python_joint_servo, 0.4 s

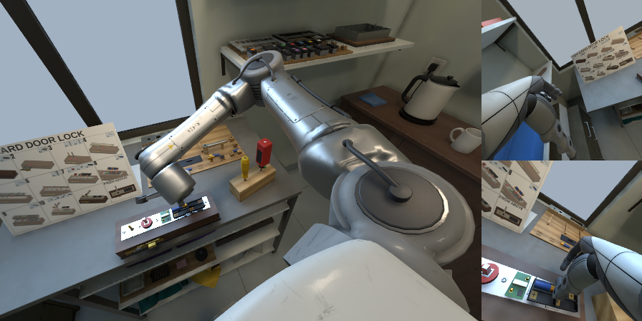R joints 82 45 -94 118 -135 86 -55, 528 -119 107, 3 5 -100, 91 -42 1, 6, tips 17 35 123, 18 67 124, 7 47 79, -11 43 71. L joints -16 86 59 129 95 -95 32, 405 514 466, 0 0 -100, -100 0 0, 104, tips 9 10 133, 25 -112 135, 7 -113 135, -11 -113 131. Torso joints 722. Base. Head -39 46. Camera 117 -48 662, 54 -44 -72, -63 -78 0
right.servo_j([1.435, 0.788, -1.636, 2.063, -2.348, 1.505, -0.968])
right.gripper.move(0.006)
right.move_thumb(0.017, 0.035, 0.123)
right.move_index(0.018, 0.067, 0.124)
right.move_middle(0.007, 0.047, 0.079)
right.move_ring(-0.011, 0.043, 0.071)
left.servo_j([-0.277, 1.497, 1.026, 2.249, 1.655, -1.655, 0.566])
left.gripper.move(0.104)
left.move_thumb(0.009, 0.010, 0.133)
left.move_index(0.025, -0.112, 0.135)
left.move_middle(0.007, -0.113, 0.135)
left.move_ring(-0.011, -0.113, 0.131)
torso.move(0.722)
base.move(0.000, 0.000, 0.000)
head.move(-0.678, 0.800)

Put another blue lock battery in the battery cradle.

right.servo_j([1.406, 0.839, -1.597, 1.954, -2.270, 1.560, -0.860])
right.move_middle(0.007, 0.047, 0.080)
left.servo_j([-0.277, 1.496, 1.026, 2.248, 1.654, -1.655, 0.565])
